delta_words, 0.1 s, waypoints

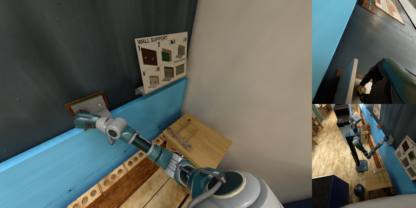R -374 389 378, -63 9 77, -76 -28 -58, 3, tips 5 32 124, 16 58 125, 7 44 64, -10 41 57, -22 41 52. Base. Head -32 40. Camera 1541, 0 65 76, 100 0 0

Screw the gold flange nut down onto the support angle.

R right 1 up 3 tipnear 17 cw 3 tipleft 23 close 3t508527490i504476489m500501499r500501499l500501499 B500500500 E504500
